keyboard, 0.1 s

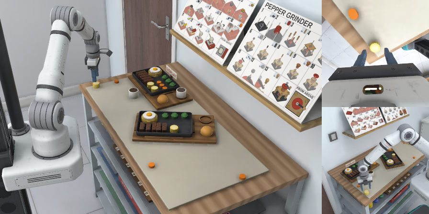R -343 1045 1855, 0 100 0, -4 0 -100, 53. Base. Camera 1968, 0 55 83, 100 0 0

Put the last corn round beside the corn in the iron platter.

> f1
